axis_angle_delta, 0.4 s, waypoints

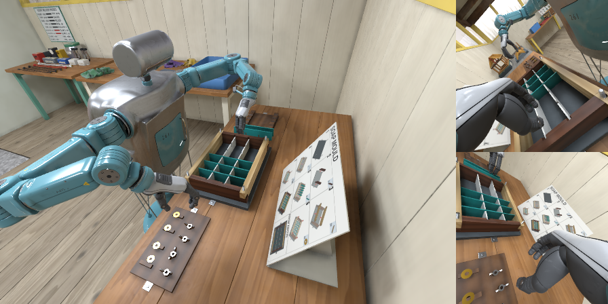R 424 -345 172, 0 0 -100, 82 57 0, 52, tips 15 13 124, 21 80 125, 4 80 125. L 447 135 133, 0 -9 -100, -2 100 -9, 23, tips 15 -28 124, 21 -66 126, 4 -66 125. Base. Camera 726 -630 660, -33 71 -63, 93 37 -7

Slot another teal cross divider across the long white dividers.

right position: 0.0 0.0 0.0; rotation: -0.90 0.43 -0.11 0.1; gripper: 5.2; thumb: 0.0 0.0 0.0; index: 0.0 0.0 0.0; middle: 0.0 0.0 0.0
left position: 1.1 15.0 -1.0; rotation: 0.14 -0.15 -0.98 1.0; gripper: 2.3; thumb: 0.0 0.0 0.0
base: 0.0 0.0 0.0
